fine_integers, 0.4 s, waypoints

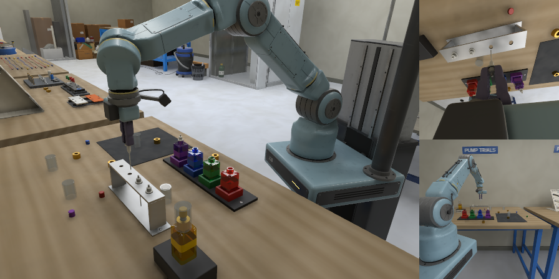R 664 162 174, 0 -1 -100, 43 -90 1, 9. Base. Camera 637 818 448, -23 -89 -40, -97 24 2
66383,16216,17398,30569,6853,-64,924,0,0,0

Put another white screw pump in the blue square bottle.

53047,8846,19961,30572,6850,-81,551,0,14,-1
